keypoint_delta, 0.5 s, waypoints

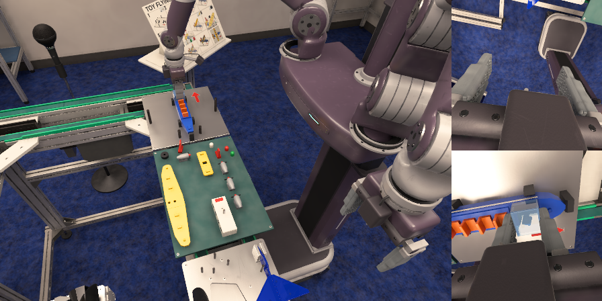R -158 684 897, 1 100 0, -31 0 95, 35. L 255 451 215, 0 100 0, -32 0 95, 94. Base. Camera 1685, 2 75 66, 100 -3 0

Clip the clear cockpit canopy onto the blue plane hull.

R499499500500500505503500496 L501500500499499501499499501 B500500500
